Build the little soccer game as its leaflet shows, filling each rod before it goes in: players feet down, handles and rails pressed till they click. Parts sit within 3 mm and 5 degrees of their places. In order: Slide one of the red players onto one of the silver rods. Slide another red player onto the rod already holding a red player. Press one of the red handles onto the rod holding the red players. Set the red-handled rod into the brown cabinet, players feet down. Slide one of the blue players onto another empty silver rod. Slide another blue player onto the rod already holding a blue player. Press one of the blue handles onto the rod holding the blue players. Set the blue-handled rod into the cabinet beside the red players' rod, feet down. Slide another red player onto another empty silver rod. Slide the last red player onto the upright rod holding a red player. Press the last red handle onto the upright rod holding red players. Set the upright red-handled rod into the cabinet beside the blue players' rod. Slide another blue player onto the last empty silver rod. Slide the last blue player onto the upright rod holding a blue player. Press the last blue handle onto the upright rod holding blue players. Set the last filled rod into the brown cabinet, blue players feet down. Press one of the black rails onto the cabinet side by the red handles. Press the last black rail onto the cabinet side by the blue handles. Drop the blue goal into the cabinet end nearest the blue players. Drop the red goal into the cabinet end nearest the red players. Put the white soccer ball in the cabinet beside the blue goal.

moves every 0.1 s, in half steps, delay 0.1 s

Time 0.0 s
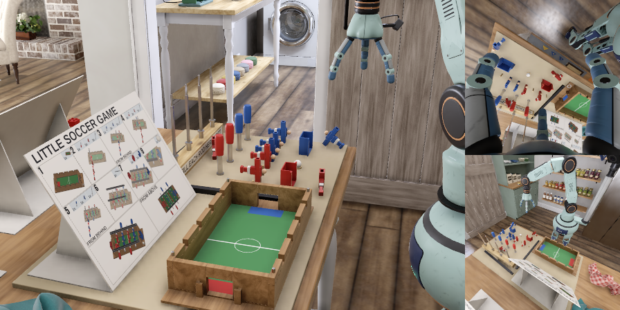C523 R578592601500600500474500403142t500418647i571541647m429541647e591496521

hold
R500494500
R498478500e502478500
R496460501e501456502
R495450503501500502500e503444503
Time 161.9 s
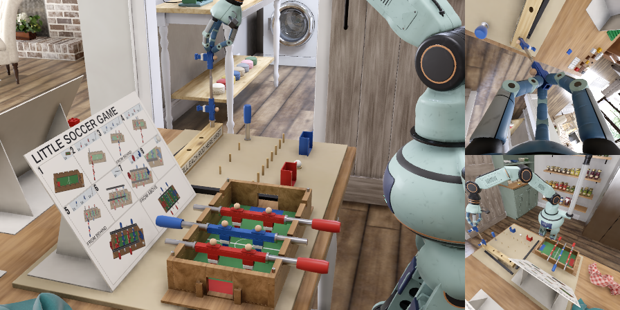C523 R480590669459590510413457525008t500493645i513508646m488506646e561516597

R500548500
R500562500
R500568498
R500564500502498500500
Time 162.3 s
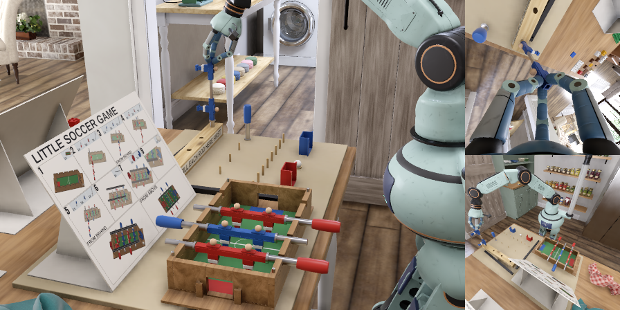C523 R480600669459591510413458525008t500493645i513508646m488506646e559519598

R500552500
R500536500
R500520500t500503499i490497496m510498496
Rt500501500i497499499m504499499
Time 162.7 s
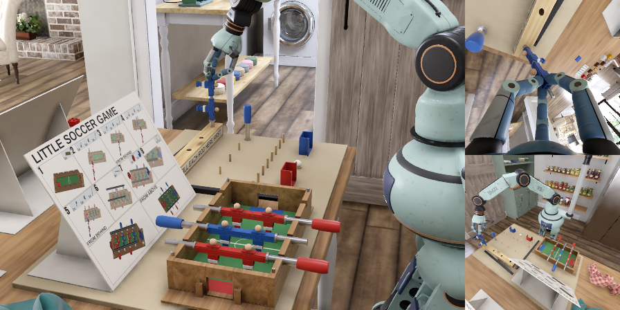C523 R480611669459591510412458523008t500493645i513508646m488506646e558522600

Rt500499500i501501500m499500500
Rt500497500i503502500m497501500
Rt500495499i504502499m496503499
Rt500484500i511506499m489507499
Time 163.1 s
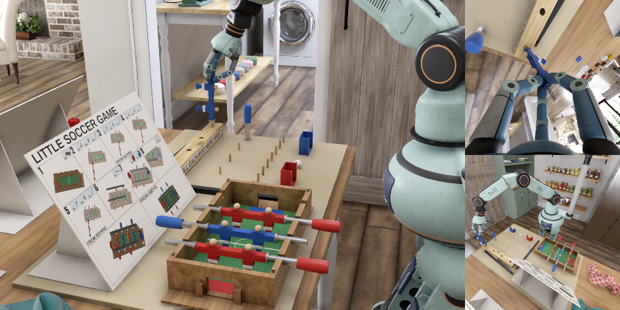C523 R480612669459591511412458523013t500491646i515509647m486507647e557523600

Ri508504500m492505500
Rt500489501i504502501m495503501
hold
hold
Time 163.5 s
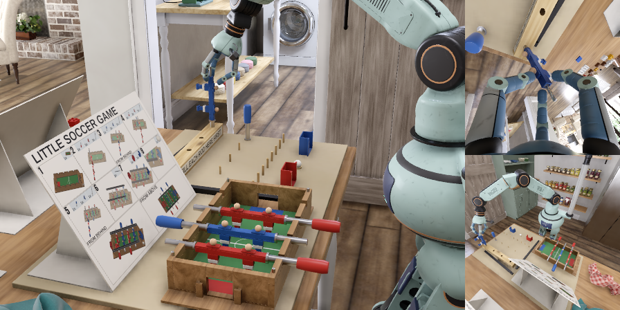C523 R480612669459591511412458523035t500476646i523513647m478512647e557523600

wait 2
R507498498
R516492494
R529484491
R545476487
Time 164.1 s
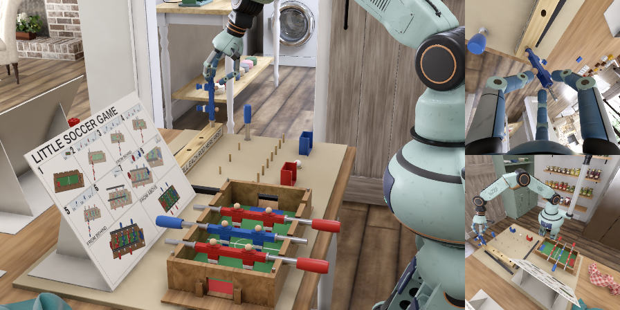C523 R481612668459591511412458523034t500475646i522513647m478512647e558521600

R562470485
R576466484499500498500
R581468483
R578472487
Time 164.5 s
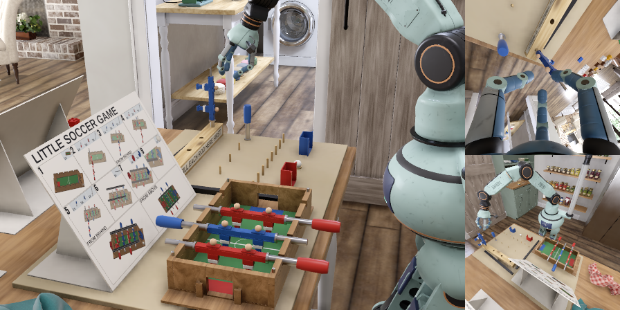C523 R496605665459591511412458524034t500475646i522513647m478512647e568507594

R558480490
R537490493
R517496498
R504498499500500500500
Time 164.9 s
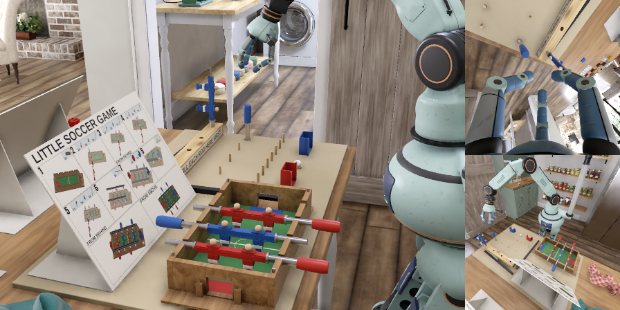C523 R508601663459591511412458524034t500475646i522513647m478512647e573502592

R500500500
hold
B501500500
B510500500
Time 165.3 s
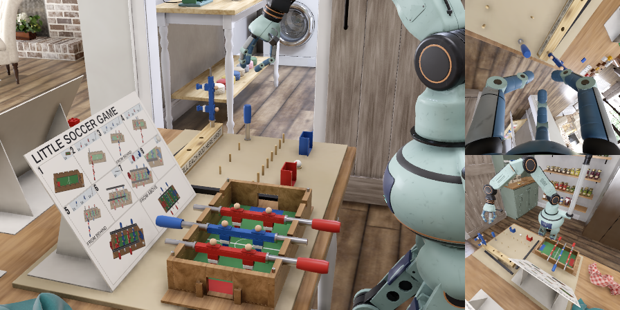C523 R508601663459591511412458523034t500475646i522513647m478512647e574502592

B524500499
B538499498
B543499498
B538499498
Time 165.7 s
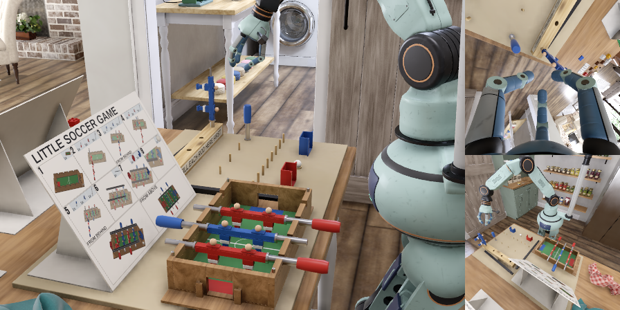C523 R497600667459591511413458524034t500475646i522513647m478512647e565502594

B524500499
hold
hold
hold
